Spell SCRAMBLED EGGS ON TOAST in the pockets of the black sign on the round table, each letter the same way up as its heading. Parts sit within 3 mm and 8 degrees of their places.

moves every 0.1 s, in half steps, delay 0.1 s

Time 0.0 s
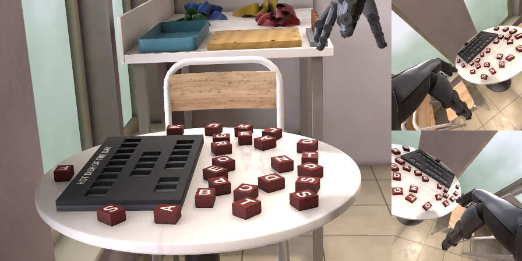C516 R574556575501600500403501526096t517487622i529606624m506607625r482607621e684531573 L563532464501600500597499474096t517513622i529394623m506393625r482393621e625554422

hold
B504500503
B514500509
B527500519
B540501529
R488504499 B551502536
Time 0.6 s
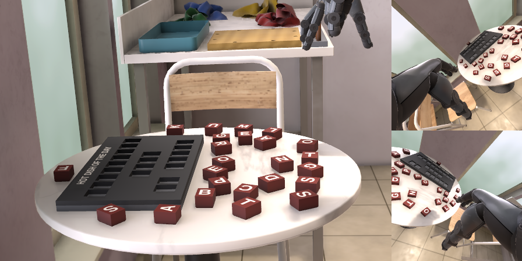C516 R563556574500600500402500522096t517487622i529606624m506607625r482607621e676531574 L556531462500600500598500478096t517513622i529394623m506393625r482393621e620554423

L492504497 B558502539
B561502539
B560502540
R502500499 B557502539
B551502534
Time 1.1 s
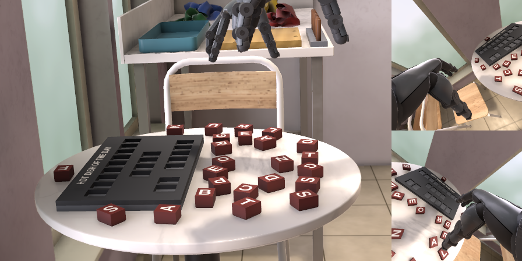C516 R514556562501600500400501507096t517487622i529606624m506607625r482607621e628531580 L525532450501600500600499493096t517513622i529394623m506393625r482393621e596554421

B541501527
B529501518
R509496502 L509496502 B516501509
hold
L507496503
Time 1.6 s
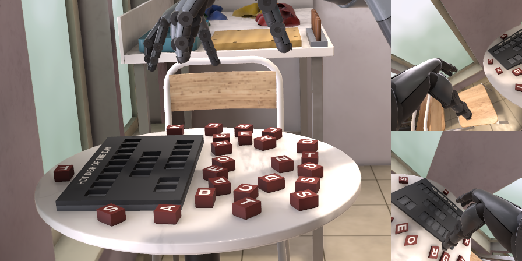C516 R490557553501600500400501499096t517487622i529606623m506607625r482607621e598531579 L509532442501600500600499501096t517513622i529394623m506393625r482393621e580554419

hold
hold
hold
hold
hold
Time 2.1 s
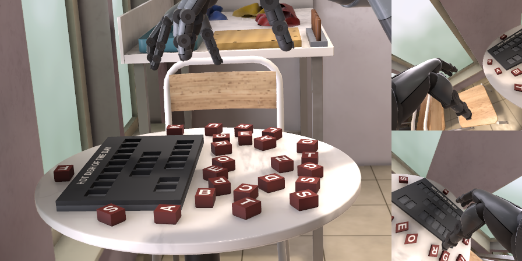C516 R491557553501600500400501499096t517487622i529606623m506607625r482607621e599531579 L510532443501600500600499500096t517513622i529394623m506393625r482393621e580554419

hold
R500504500 L500504500 B500500500
R500518500e500518500 L500518500e500518500
R500534500e500536500 L500534500e498536500
R500546500e500544500 L500546500e500544500
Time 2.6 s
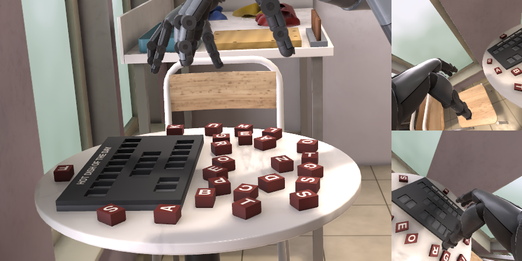C516 R491561553501600500400501499096t517487622i529606623m506607625r482607621e599535579 L510536443501600500600499500096t517513622i529394623m506393625r482393621e581558419

R500548500e502544500 L500548500e505544497
R500550500e502544498 L500548500e507544496
R500540500e500540500 L500540500e500540500
R500524500e496536503 L500526498e489536506
R500510500 Le489520504
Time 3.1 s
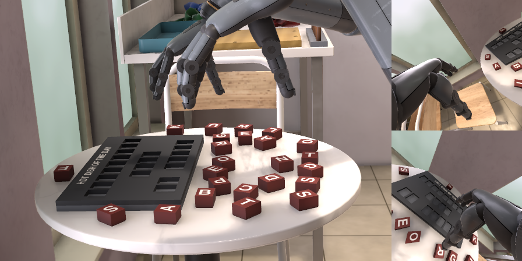C516 R491572553501600500400501499096t517487622i529606623m506607625r482607621e599544579 L510547443501600500600499500096t517513622i529394623m506393625r482393621e582568418

L500500500
hold
L502502500
hold
hold
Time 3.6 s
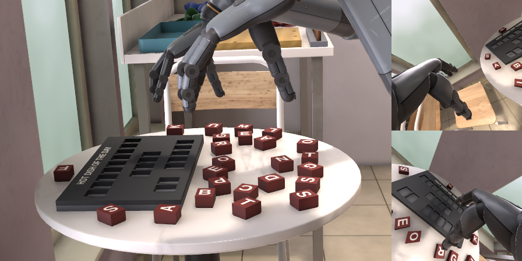C516 R491572553501600500400501499096t517487622i529606623m506607625r482607621e599546579 L510547443501600500600499500096t517513622i529394623m506393625r482393621e580570419

Rr500497501
Rr502477499
Rr505443481
Rr504441456
Rr502463451
hold
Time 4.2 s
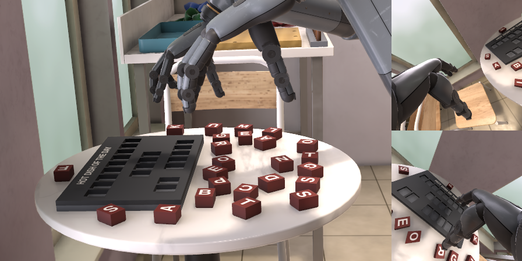C516 R491572553501600500400501499096t517487622i529606623m506607625r487550601e599547579 L510547443501600500600499500096t517513622i529394623m506393625r482393621e580570419

Rr500499489
Rr500500495
R500500498t500504501i500497501m500496500r500501496
R496504491500498500500t500509502i499491501m500491500
R489510476500492500500t500510501i499489501m500488500r500500499
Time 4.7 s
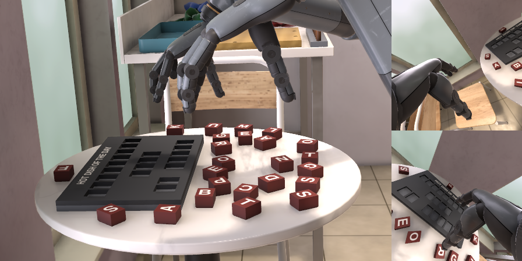C516 R491572553501600500400501499096t517488622i529605624m506606625r487540568e599547579 L510547443501600500600499500096t517513622i529394623m506393625r482393621e580570419

R475516450500482500500t500512501i499488500m500488500
R462522424500474500500t500512500i499489500m500488500
R454528403500468500500t500511500i499489500m500488500
R450534394500464502500t500511500i499489500m500488500
R446538389500462502500t500504500i500498500m500498500
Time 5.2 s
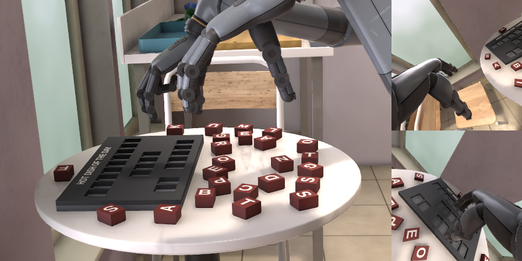C516 R482578534501600500403501477060t517508624i527584625m506585625r487540567e583549575 L510547443501600500600499500096t517513622i529394623m506393625r482393621e580570419

R446540389498462500500t500499500i500499500m500499500
R446538389498462500500t500503500i500497500m500496500
R446538387498462502500m500495500
R446534389498462502500
R450530394498464502500t500504500i500497500m500498500
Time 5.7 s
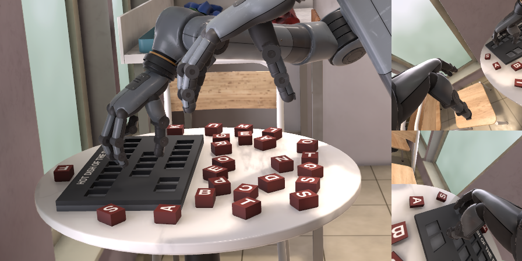C516 R469588507501600500415501447050t517512624i526579625m506579625r487540567e565551565 L510547443500600500600500500096t517513622i529394623m506393625r482393621e580570419

R459524412500470502500t501514498i499492499m500493498r500500498
R471520437500480500500t500501500i500499500m500500499r500501500
R483516465498488500500i500502500m500502500r500500501
R493510487r500500501
R499506496
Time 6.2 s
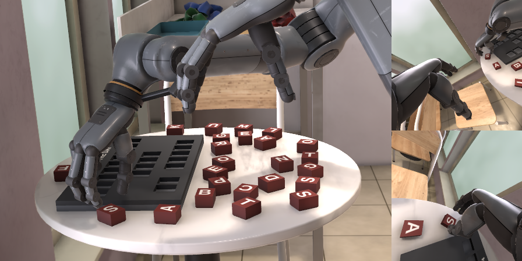C516 R459595486501600500430501428043t517517624i526576625m506577624r487540567e550549551 L510547443501600500600499500096t517513622i529394623m506393625r482393621e580570419

hold
R500502500
hold
hold
R503518505t500503500i500499500
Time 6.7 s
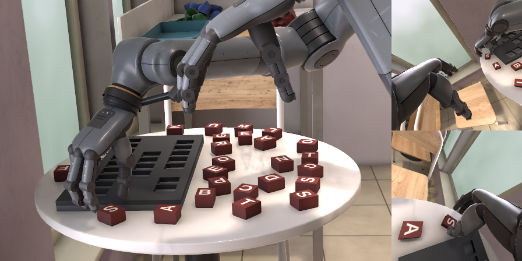C516 R459596486500600500430500428045t517515624i526577625m506578624r487540567e550549551 L510547443501600500600499500096t517513622i529394623m506393625r482393621e580570419

R506536507500498502500t500507500i500495500m500496501
R503532505
R500516502t500505500i500495500m500495500
Rt500505500i500495500m500494500
Rt500504500i500495500m500494500
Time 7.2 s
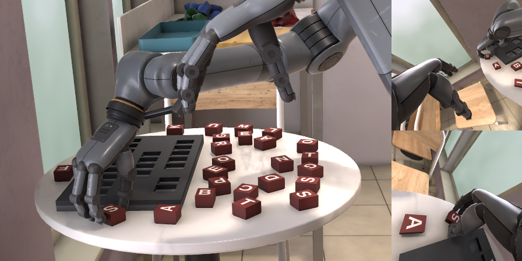C516 R460602487500600500431500428033t517523624i526572625m506573625r487540567e552551551 L510547443501600500600499500096t517513622i529394623m506393625r482393621e580570419

Rt500505500i500495500m500495500
R500498500500502500500t500502500i499495500m500494500
R500488502500508500500t500503499i500499499m500498499
R499476504498516500500t500508498i500497499m500497498r500500498
R496466511500538500500t501514497i500496499m500496498r500500497
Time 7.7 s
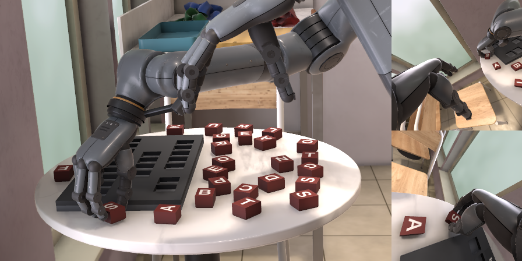C516 R459599488499600500426499432026t517525624i525568624m506567625r487540566e553551551 L510547443501600500600499500096t517513622i529394623m506393625r482393621e580570419

R493462518500564500500t501514497i500494499m500494498r500500497
R490474522500584500500i499493499m500493498r500500497
R487488527500594500500i499492498r500500497
R487498527498600500500t501513497r500500497
R487500527498602500500r500500497
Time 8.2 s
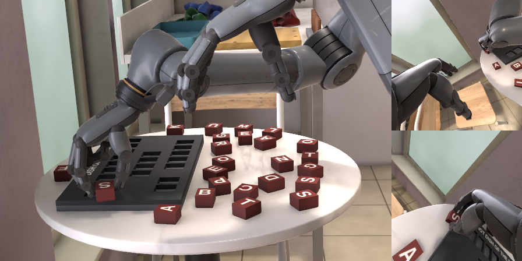C516 R457593494500600499400500503024t517526624i525567625m506567625r487540561e557558541 L510547443501600500600499500096t517513622i529394623m506393625r482393621e580570419

R489502527500602500500e477500429
R489500525502602500500r500501497e457478448
R488500523502602500500e435458464
R485500528502600500500e433450454
R486498529500600500500r500501499e443448430
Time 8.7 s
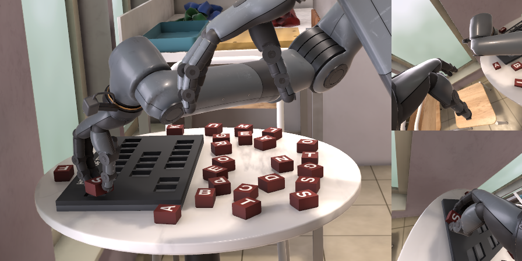C516 R453594501500600500445500583024t517526624i525567625m506567625r487541557e545552527 L510547443501600500600499500096t517513622i529394623m506393625r482393621e580570419

R489498525500596500500e447440419
R493500518500580498500e452438426
R493502516500562498500e461438439
R496502511500538500500e474456462
R499500504502516500500e489478484
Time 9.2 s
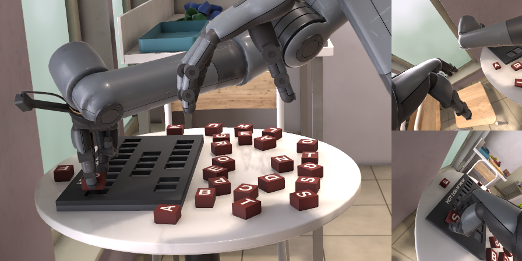C516 R451594507500600500508500600024t517526624i525567625m506567625r487542557e534537510 L510547443501600500600499500096t517513622i529394623m506393625r482393621e580570419

R500502502
R500504500500500500500
hold
hold
hold
